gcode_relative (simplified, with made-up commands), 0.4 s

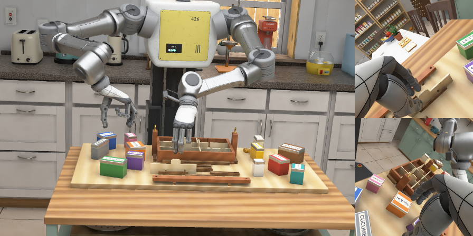R 604 -322 160, -1 0 -100, -16 99 0, 68, tips 12 9 134, 26 93 136, 7 93 136, -11 43 71. L 718 -122 104, 6 -2 -100, -96 28 -7, 15, tips 16 -35 134, 26 -66 136, 7 -66 135, -11 -44 71. Base. Camera 2474 -485 715, -94 19 -27, 18 98 5

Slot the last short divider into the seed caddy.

T1 G91 G1 X0.0 Y0.0 Z0.0 A0.0 B0.0 C0.0 S68.1
T2 G91 G1 X14.4 Y-9.3 Z-5.5 A0.1 B-0.1 C7.1 S14.7
